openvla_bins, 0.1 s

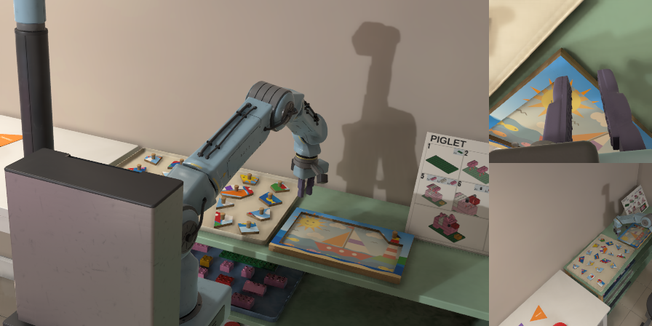R 167 85 1847, -7 92 39, 78 -19 59, 22. Base. Camera 859, 7 -92 -39

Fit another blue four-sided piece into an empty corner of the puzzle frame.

114 123 136 129 117 123 79 128 128 128
